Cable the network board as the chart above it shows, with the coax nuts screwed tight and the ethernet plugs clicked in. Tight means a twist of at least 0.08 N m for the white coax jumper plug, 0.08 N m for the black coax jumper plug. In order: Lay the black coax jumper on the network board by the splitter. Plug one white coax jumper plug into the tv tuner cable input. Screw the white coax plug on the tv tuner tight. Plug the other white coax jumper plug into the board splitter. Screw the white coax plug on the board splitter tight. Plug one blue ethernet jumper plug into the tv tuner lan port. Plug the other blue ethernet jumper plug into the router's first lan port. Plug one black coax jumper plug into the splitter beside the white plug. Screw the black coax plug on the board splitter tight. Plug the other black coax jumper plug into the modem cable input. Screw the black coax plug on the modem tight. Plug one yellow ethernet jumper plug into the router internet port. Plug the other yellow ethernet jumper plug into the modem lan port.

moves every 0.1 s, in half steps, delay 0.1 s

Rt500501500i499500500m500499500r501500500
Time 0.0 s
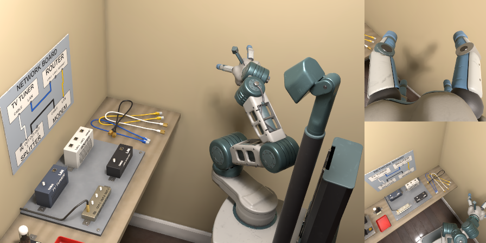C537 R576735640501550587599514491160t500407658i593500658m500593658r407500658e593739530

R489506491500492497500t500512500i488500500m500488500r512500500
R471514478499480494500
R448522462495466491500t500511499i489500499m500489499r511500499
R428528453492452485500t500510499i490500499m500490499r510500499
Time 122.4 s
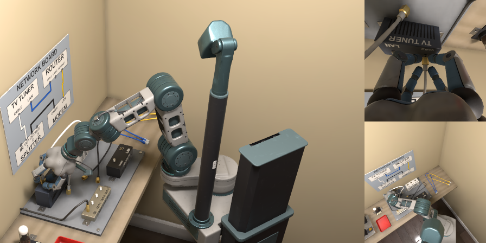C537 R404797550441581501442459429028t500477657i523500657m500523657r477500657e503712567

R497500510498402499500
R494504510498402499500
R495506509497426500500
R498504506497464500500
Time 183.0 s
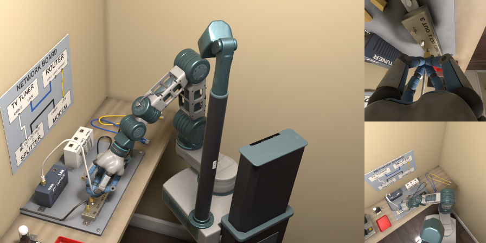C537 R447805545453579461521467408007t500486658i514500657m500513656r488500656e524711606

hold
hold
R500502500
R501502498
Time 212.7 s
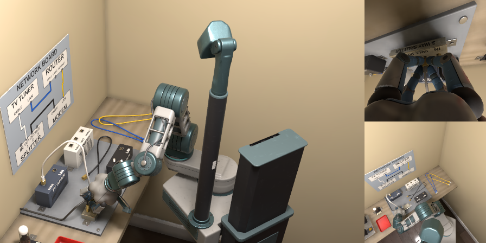C537 R446812543453581534412459476012t500484656i516500657m500515656r485500656e508718564

Rt500511495i482500490m500484491r515500492
R503498497500496500500t500504498i494500497m500494497r505500497
R503498500500492500500t500499500i501500500m500501500r499500500
R503496500500482500500t500497500i503500500m500503500r497500500
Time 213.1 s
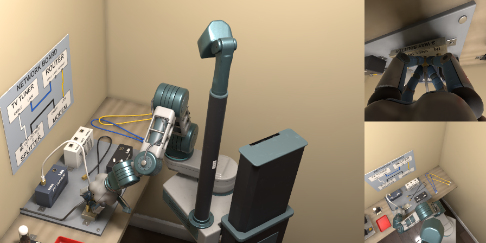C537 R446812543453581534412459477013t500483657i516500657m500516657r485500656e508718564

R503496500500468500500t500496500i504500500m500504500r496500500
R503494505500438500500
R502494510500410500500t500499500m500502500
R503496513500398500500i502500500m500502500
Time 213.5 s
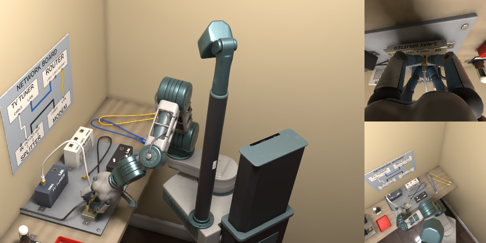C537 R446811542445581521421459454021t500479657i520500657m500519657r480500657e512715573

R502500510501394498500
R501502506501394498500
R495500509498394499500
R494498510498394499500t500499500r499500500
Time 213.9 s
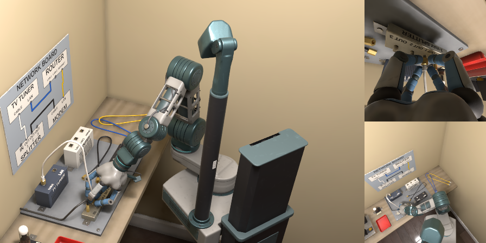C537 R447811543447582478475460412022t500479657i522500657m500521657r480500656e519711597

R490496509497394500500
R489502507498394499500m500501501r498500501
R486506507498400499500t500499501
R492508506498436499500
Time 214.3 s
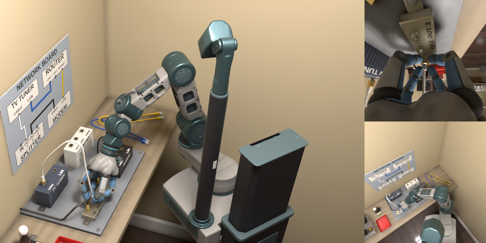C537 R446811544478581447544459420024t500478657i522500657m500521657r479500657e510715604

R497506503498476499500i501500500
R502500501500496500500m500501500r499500500
hold
R500502500t500506500i495500500m500495500r505500500
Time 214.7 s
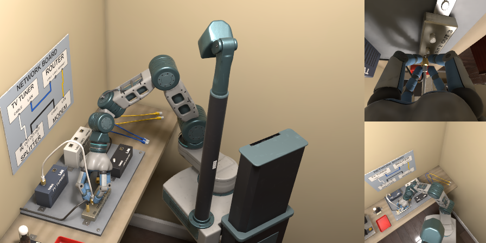C537 R446811544494581442565459436026t500478658i523500657m500522658r478500657e501718605

R501502498500502500500i495500500r505500500
R501500498500504500500t500506500i495500500m500495500
R500500500500506500500t500500499i495500500m500494500r505500500
R503500500500510500500i495500500r505500500
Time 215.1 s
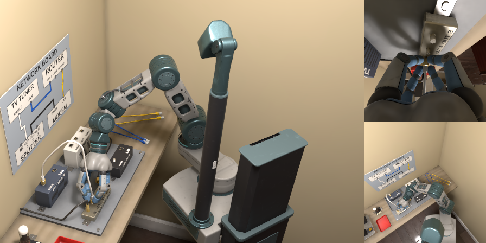C537 R446812544493581442564459435017t500482658i519500658m500518658r482500657e501718605

R503500500500522500500t500508497i492500496m500492496r507500497
R504500498500536500500t500513495i486500492m500486492r513500492
R505500497500564500500t500514494i484500490m500484490r515500490
R509500495501588498500i483500490m500483489r516500490
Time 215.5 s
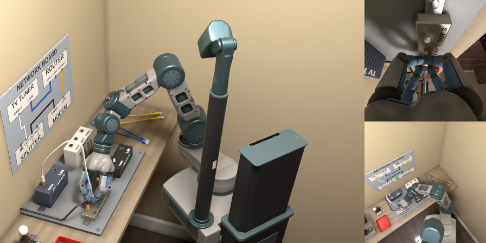C537 R446812544484581444552459425014t500483657i517500657m500516658r484500657e506716605

R509502492501600498500t500514493i481500489m500481488r517500490
R509502492500602500500t500515492i479500488m500479487r520500488
R508500491500602500500t500516492i479500487m500478487r521500488
R506500490500604500500e486510423
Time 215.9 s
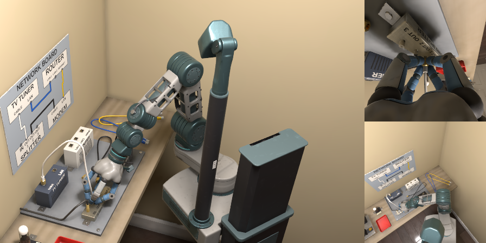C537 R446812544452581467492459409013t500484657i516500657m500516657r485500656e519711600

R502498488500604500500e471518398
R502498488499604502500e463522378
R499498489499604502500
R499500489499598502500
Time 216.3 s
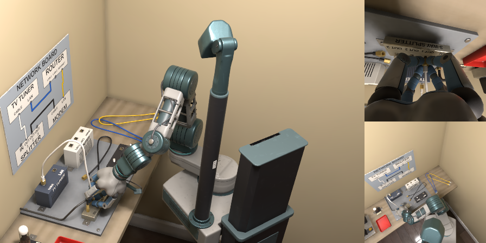C537 R446812543443582509432459439012t500484657i516500657m500515657r485500656e514714580

R499500492500562500500
R501498496500524500500
hold
hold
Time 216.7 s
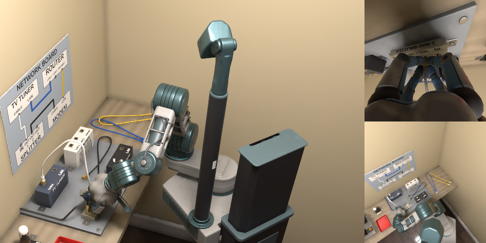C537 R446812543453581534412459476012t500484657i516500657m500515657r485500656e508718564

R501498498500496500500t500512494i483500491m500483491r515500491
R501498498500492500500t500504498i494500497m500494497r505500497
R503496500500482500500t500499500i501500500m500501500r499500500
R503496500500468500500t500497500i503500500m500503500r497500500
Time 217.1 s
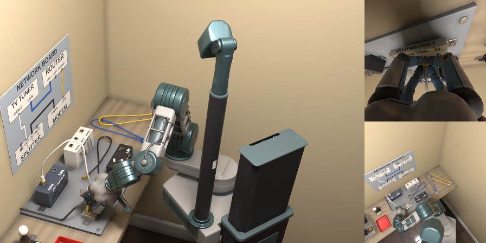C537 R446812543453581534412459475013t500484657i516500657m500516657r485500656e509718565

R502494504500440500500t500495500i505500500m500505500r496500500
R502494507500412500500t500495499i506500500m500506500r494500500
R503496513500398500500t500495499i504500500
R504500511498394499500t500498500
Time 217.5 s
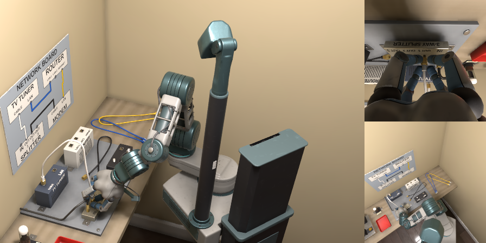C537 R446811542444581516425459447021t500479658i520500657m500519657r481500657e514714579

R502502504498392499500m500503501
R496500507500394500500
R492498509500394500500t500501500
R490498509498394499500m500501500
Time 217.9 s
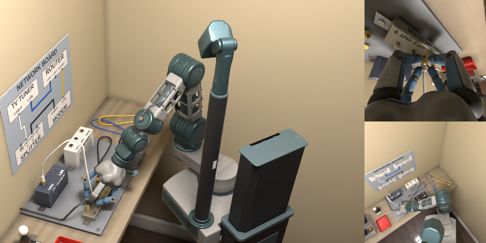C537 R447811543452582468493460409027t500477657i523500657m500523657r477500657e520712600

R488502508498394499500m500499500
R488506508497400500500
R492508506498436499500
R496506505
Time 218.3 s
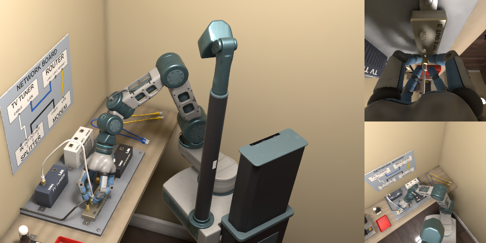C537 R446811543483581445551459424027t500477657i523500657m500523657r477500657e505717605

R502500501500496500500
Rm500501500
hold
hold
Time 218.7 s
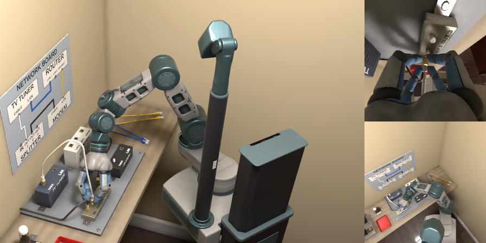C537 R446811544494581442565459436026t500477657i523500657m500523657r477500657e501718605

hold
R500500500500502500500t500509500i491500500m500495500r509500500
R500500500500504500500
R500500500500508500500t500505500i496500500m500495500r504500500
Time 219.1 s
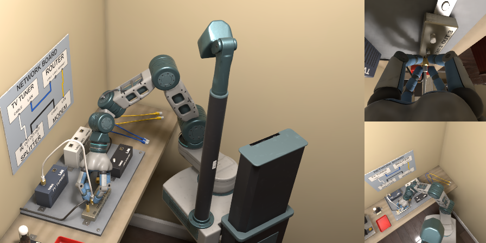C537 R446811544493581442564459435021t500481658i519500657m500521658r481500657e501718605

R501500498500510500500t500499500i501500500m500495500r504500500
R504500498500520500500m500495500r499500500
R504500498500536500500t500506498i493500498m500495498r505500498
R507502498501564498500t500513494i483500492m500488493r513500493
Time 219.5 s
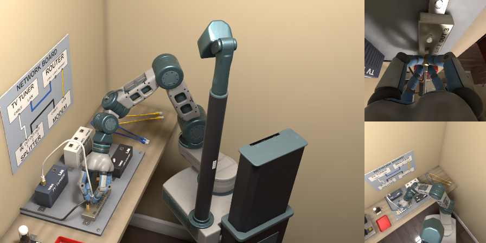C537 R446811544486581443556459428017t500481658i519500658m500517658r484500657e504717605

R509502495501588498500t500517491i477500488m500481488r521500488
R509502492500600500500t500517491i476500486m500478486r522500487
R509502492500602500500m500479487
R508502491501602498500
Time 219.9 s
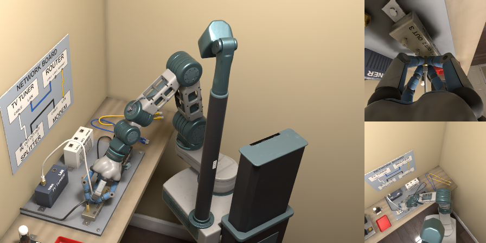C537 R446812544455581463501459409012t500484657i516500657m500516657r486500656e518712602

R505500488500604500500
R502500488500604500500
R500500487500604500500e465524380
R499500489500604500500
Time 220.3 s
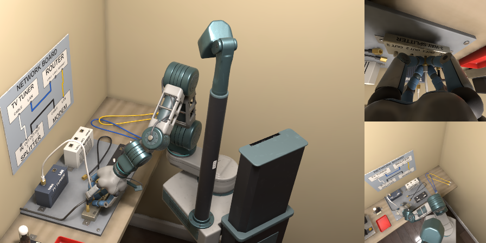C537 R446812543442582498444459428012t500484657i516500657m500515656r486500656e515712586

R499500489500596503500
R499500492502562501500
hold
hold
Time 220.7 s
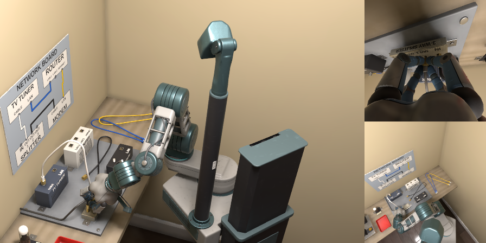C537 R446812543453581535412459476012t500484657i516500657m500515656r486500656e508718564

Rt500514493i480499489m500483491r517499490
Rt500511495i485499492m500487493r513499493
R501500498500496500500t500504499i495500498m500496498r505500498
R501500498500492500500t500499500i501500500m500501500r499500500
R501498498500484500500t500497500i503500500m500503500r497500500
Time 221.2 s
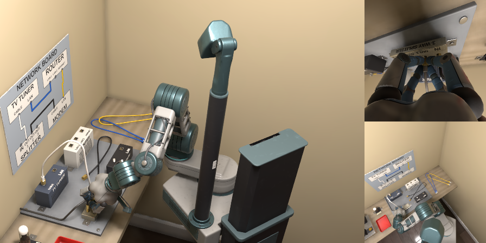C537 R446812543452581534412459476013t500484658i516500657m500516657r485500657e508718564

R502496501500470500500t500495499i505500499m500505499r496500499
R502494504500438500500t500495499i505500500m500506500r494500500
R502494510498410499500m500504501r494500500
R503496513498398499500t500498500
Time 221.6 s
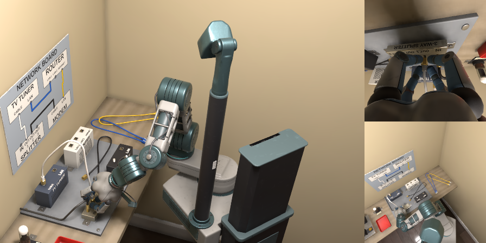C537 R446811542445581521421459454023t500479657i521500657m500520656r480500657e512715573

R501500511498394499500r499500500
R502502504501392498500m500501500
R498500506500394500500m500503501
R494498510498396499500
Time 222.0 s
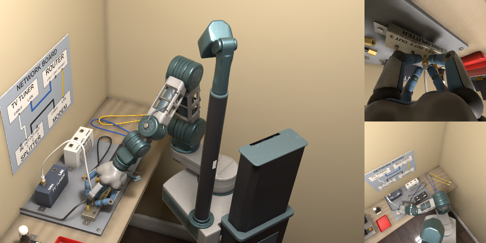C537 R446811543445582482467459415025t500477657i523500657m500521657r477500657e519711597

R490496509497394500500
R488502508497394500500
R488508508498400499500
R492508506500436500500
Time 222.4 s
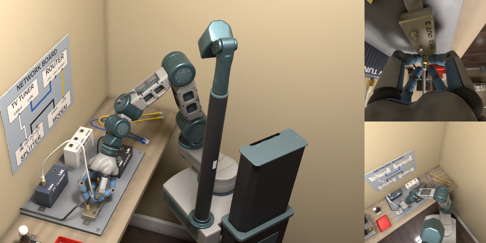C537 R446811543478581446544459420027t500477657i523500657m500523657r477500657e510715604

R496504505500476500500
R502500501
hold
hold
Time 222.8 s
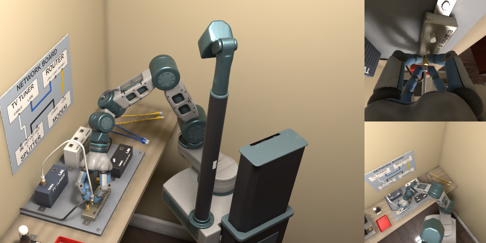C537 R446811544494581442565459436027t500477657i523500657m500523657r477500657e501718605

hold
Rt500510501i495500500m500495500r509500501
R500500500500504500500
R501500498500508500500t500505500i495500500m500495500r504500500
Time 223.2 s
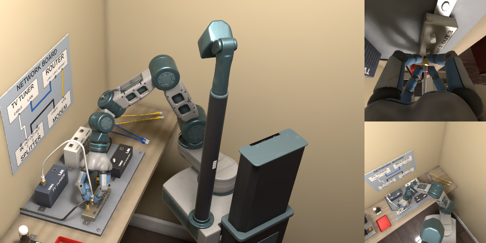C537 R446811544494581442564459435025t500479658i522500657m500522658r479500657e501718605

R504500498500510500500t500500499i495500500m500495500r504500500
R504500498500520500500t500502499i499500500m500497500r502500500
R504500498500536500500t500510496i492500496m500492496r511500495
R507500495501564498500t500516493i483500490m500484490r519500489
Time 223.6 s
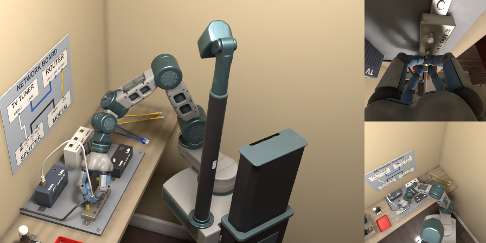C537 R446812544488581443558459430016t500482658i518500658m500517658r484500658e504717605

R511502493501588498500t500519490i477500486m500478486r524500485
R512502492500600500500t500517491i479500487m500480488r522500487
R510502491500604500500i479500488r521500487
R508500491500604500500r522500487
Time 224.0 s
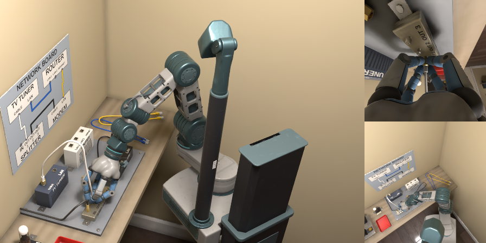C537 R446812544459581459510459409012t500485658i516500657m500516657r486500657e518712602

R505500488500602500500m500480488e484512422
R503500487500604500500e472518399
R500500487499604502500e465524380
R499500486499604502500e460526376
